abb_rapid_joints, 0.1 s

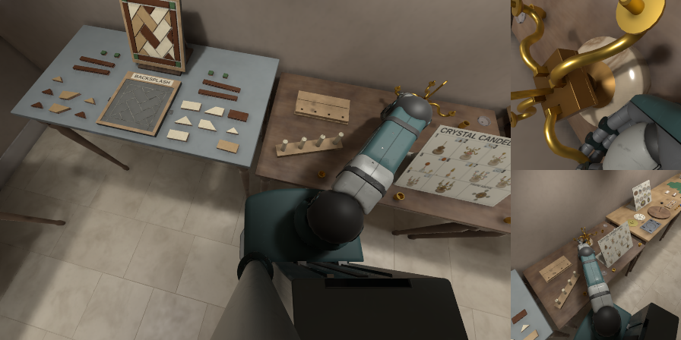R joints 41 82 59 -21 149, 674 -533 103, 92 -39 5, -14 -43 -89, 5, tips 16 31 124, 24 52 125, 7 51 125. Torso joints 708. Base. Head 0 69. Camera -4 173 873, 36 0 -93, 0 -100 0
MoveAbsJ [41.2,81.9,59.3,-21.4,148.9], vmax, fine, tool0;
g_MoveTo 5.2;
Set_thumb [15.8,31.4,124.1];
Set_index [23.9,52.2,124.9];
Set_middle [7.2,51.0,124.8];
Set_torso [707.6];
Set_base [0.0,0.0,0.0];
Set_head [0.0,68.7];

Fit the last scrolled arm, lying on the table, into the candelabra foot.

MoveAbsJ [41.2,81.9,59.4,-21.5,148.9], vmax, fine, tool0;
g_MoveTo 6.4;
Set_thumb [15.8,29.3,124.1];
Set_index [23.9,54.2,124.9];
Set_middle [7.7,53.1,124.9];
Set_head [0.0,68.6];
